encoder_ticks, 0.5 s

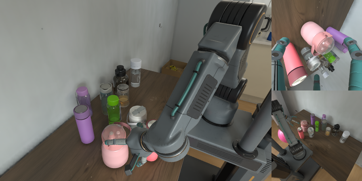R joints -73 35 105 -67 69 114, 346 392 984, 57 -29 -77, 68 -34 64, 142, tips 0 -81 147, 70 40 147, -70 40 147. Torso joints 531. Camera 168 716 1477, 36 -74 -57, -89 -45 2
1218,2450,3244,1287,2831,3341,142,0,-81,147,70,40,147,-70,40,147,531

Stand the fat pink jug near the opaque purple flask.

done
